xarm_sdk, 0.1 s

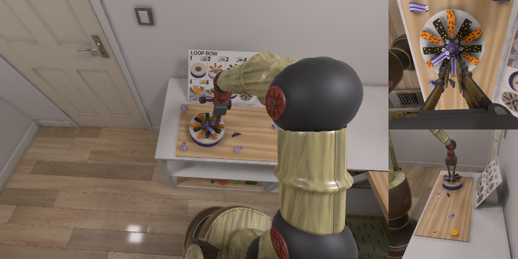R 524 270 118, 1 0 -100, 96 29 1, 17. Base. Camera 40 218 850, 47 17 -86, 34 -94 0
arm.set_servo_cartesian([523.9, 270.3, 118.1, 179.6, 0.0, 106.7])
arm.set_gripper_position(111)
base.move(0.0, 0.0, 0.0)

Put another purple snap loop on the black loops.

arm.set_servo_cartesian([523.3, 269.7, 111.3, 179.6, 0.0, 106.7])
arm.set_gripper_position(73)
